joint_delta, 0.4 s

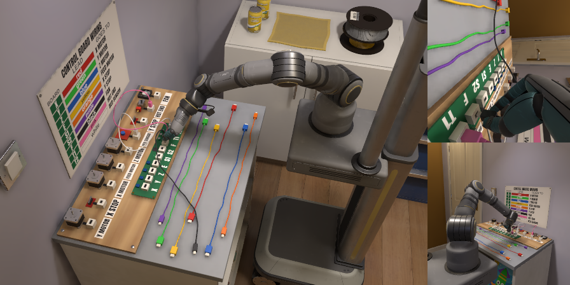R joints -49 52 -49 100 -63 -58 13, 581 193 917, 63 5 -77, 0 100 7, 4, tips 14 26 105, 13 47 106, 6 37 56. Torso joints 571. Base. Camera 173 1101 1960, 17 -65 -74, -97 -26 0

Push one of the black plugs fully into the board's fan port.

R519508519505535483484496t501509498i502490497m500500500 B500500500
